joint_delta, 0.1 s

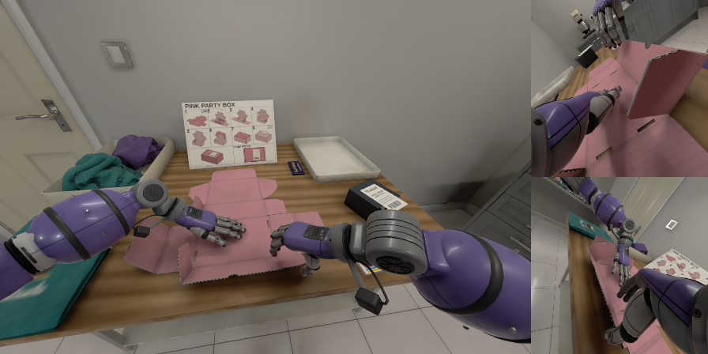R joints 52 58 -35 141 52 -59 14, 398 -95 70, 13 15 -98, 64 74 20, 60, tips 15 9 124, 21 84 125, 4 85 126, -13 85 122. L joints 92 42 -73 82 101 -63 -60, 531 122 -15, 1 1 -100, -2 100 1, 33, tips 56 -104 74, 27 -145 95, 5 -158 96, -18 -146 96. Torso joints 368. Base. Camera 190 -11 463, 80 -11 -59, -13 -99 0

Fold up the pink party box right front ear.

R476510505509480517509501t500499500i500499500m500500500r500500500 L492486489483483504499487t500500500i500502501m500504505r500501502 B500500500
